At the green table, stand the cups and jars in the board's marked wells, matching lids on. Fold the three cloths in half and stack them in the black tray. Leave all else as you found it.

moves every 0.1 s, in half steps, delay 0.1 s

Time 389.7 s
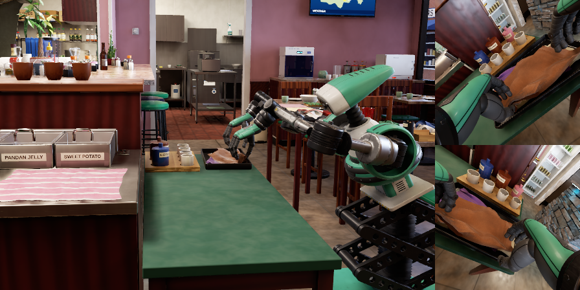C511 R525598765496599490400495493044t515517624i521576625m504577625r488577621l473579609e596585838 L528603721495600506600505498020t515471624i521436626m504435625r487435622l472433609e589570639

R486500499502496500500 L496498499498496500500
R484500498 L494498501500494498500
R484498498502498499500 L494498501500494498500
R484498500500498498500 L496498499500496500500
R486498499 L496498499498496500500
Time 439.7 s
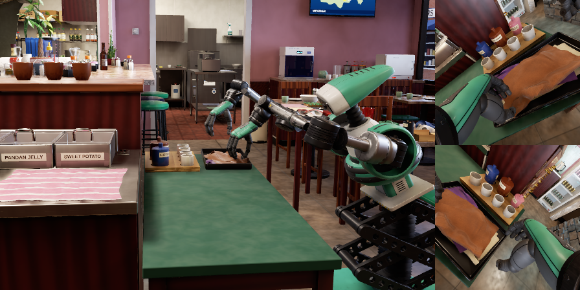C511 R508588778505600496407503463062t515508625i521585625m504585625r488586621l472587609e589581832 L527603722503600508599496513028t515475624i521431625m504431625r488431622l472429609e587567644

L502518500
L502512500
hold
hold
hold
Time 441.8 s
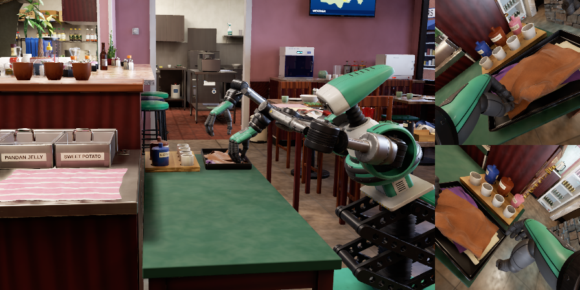C511 R508588778505600496407503463062t515508625i521585625m504585625r488586621l473587609e589581832 L525607722499600508599500513000t515463625i522449626m504448626r488453621l472451609e587569643

Lt501489497m500502499
Lt502475490i498513495m500505497
Lt504462482i497519492m500508495
Lt505460478i497522489m501509494
Lt505461479i497523489m501510494
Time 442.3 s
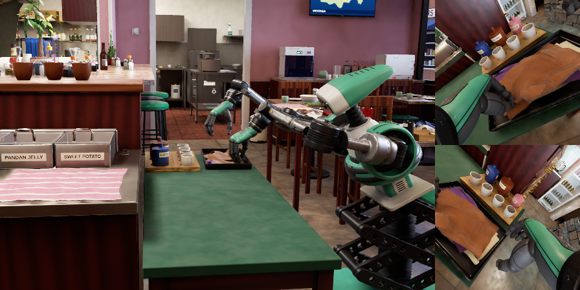C511 R508588778505600496407503463062t515508625i521585625m504585625r488586621l472587609e589581832 L525607722499600508599500513000t515461625i522448626m503451625r488453621l472451609e587569643

Lt505461479
hold
Lm502508496
hold
L499498498
L497498497502502500500
L495498495501504502500
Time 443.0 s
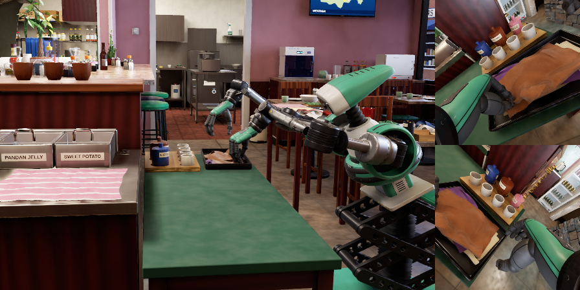C511 R508588778505600496407503463062t515508625i521585625m504585625r488586621l472587609e589581832 L525607721499600508599500513000t514459625i522447626m503454624r488453621l472451609e587569643

L496500493
L494498492499504504500e504496493
L493498494e503496495
L495498495501504502500e504498493
L495496495501504502500
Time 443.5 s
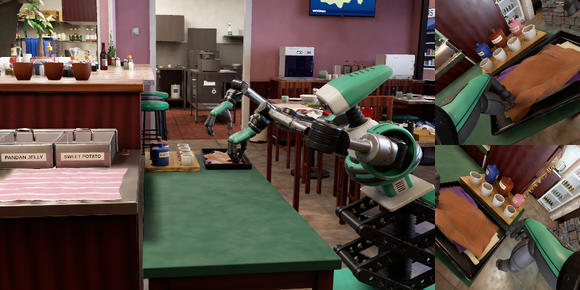C511 R508588778505600496407503463062t515508625i521585625m504585625r488586621l473587609e589581832 L523607720497600509600502510000t514459625i522447626m503454624r488453621l472451609e588569641

L496498493501504502500
L493500494501502502500
L495500495501502504500
L495498495499504504500
L497498495
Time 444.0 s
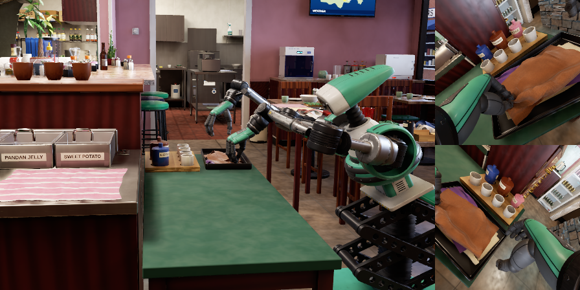C511 R508588778505600496407503463062t515508625i521585625m504585625r488586621l473587609e589581832 L522606719495599510600504507000t514459625i522447626m503454624r488453621l472451609e588570639

hold
hold
L500498500
L502494500501500504500
L504490501500502510500
L504488499499502512500
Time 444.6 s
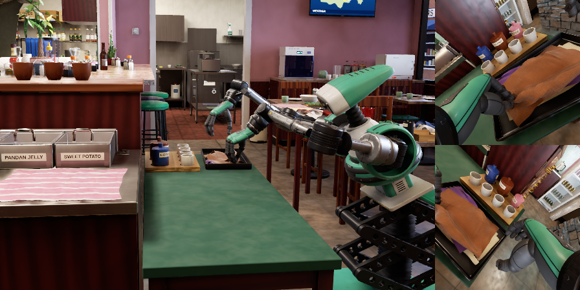C511 R508588778505600496407503463062t515508625i521585625m504585625r488586621l472587609e589581832 L521606718493599510600506505000t514459625i522447626m503454624r488453621l472451609e589570639

L504486499499502512500
L504486501501502513500
L504488501501502513500
L504490499499502520500
L502492499498502526500
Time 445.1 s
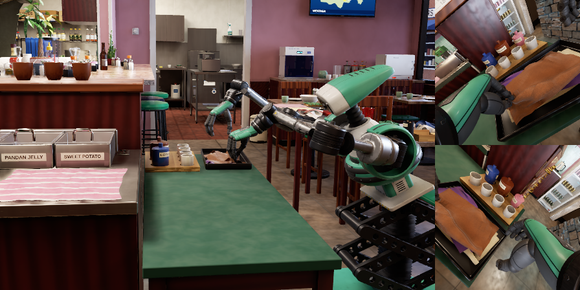C511 R508588778505600496407503463062t515508625i521585625m504585625r488586621l472587609e589581832 L522603718483598510599517504000t513456624i522447626m503455623r488453621l472451609e590569636

L502492500499504533500
L500494500501506533500e511504480
L502494499501506533500
L502494499499504531500
L502494500499502520500
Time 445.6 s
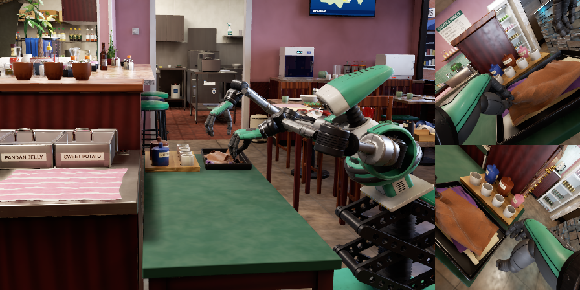C511 R508588778505600496407503463062t515508625i521585625m504585625r488586621l472587609e589581832 L521601718458590511591542500000t513456624i522447626m503454623r488453621l472451609e593571631

hold
hold
hold
hold
L500504500499498498500
L500510500497496497500
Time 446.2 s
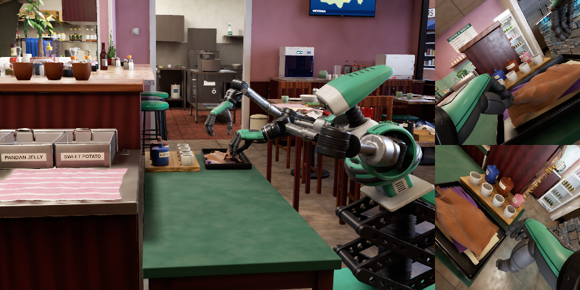C511 R508588778505600496407503463062t515508625i521585625m504585625r488586621l472587609e589581832 L521600718450586511587550499000t513456624i522447626m503454623r488453621l472451609e593572630

L500514500495494495500
L500514502495492495500
L501512502495492495500
L500512502495492495500
L500510502496492491500
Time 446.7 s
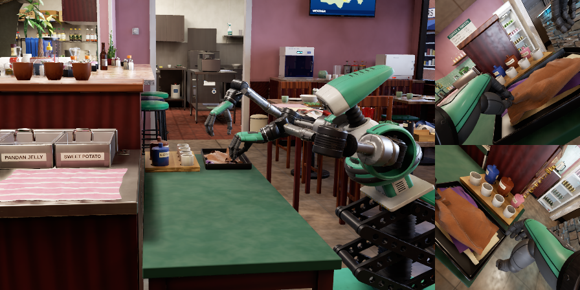C511 R508588778505600496407503463062t515508625i521585625m504585625r488586621l472587609e589581832 L521604718453588505589546502000t513456624i522447626m503454623r488453621l472451609e591572633

L500506502497492485500e494486517
L500502500498492481500
L500502500498492481500
L500504502496492481500
L500504502496492481500
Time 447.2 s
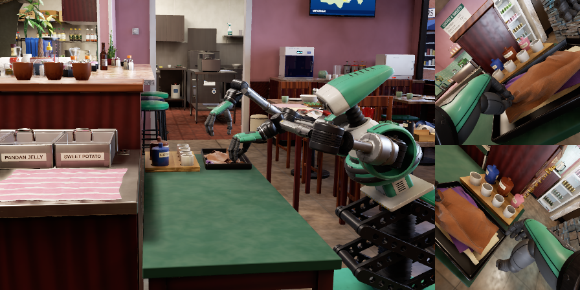C511 R509588778505600496407503463062t515508625i521585625m504585625r488586621l472587609e589581832 L521606718465594500593535507000t513455624i522447626m503454623r488453621l472451609e589569638

L500502502496492481500t507466481
L500504500498492483500
L500502500498496489500
hold
hold
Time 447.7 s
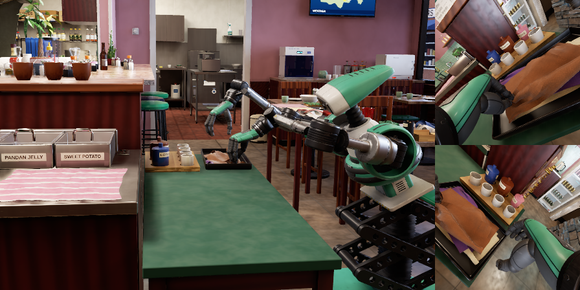C511 R508588778505600496407503463062t515508625i521585625m504585625r488586621l472587609e589581832 L521607718479598496597521512000t513455623i522447627m503454623r488453621l472451609e587569643

hold
L499504498501500496500
L499510496501500494500t505478489i497516493m501501499r499495501l499495500
L497508497501498494500t503500498i499501498m501488502r499490501l499489501
L495504497t503515501i500490499m501482503r500484500l500483500
L492504498499498496500t504519502i502486500m501483502r501489500l500488500
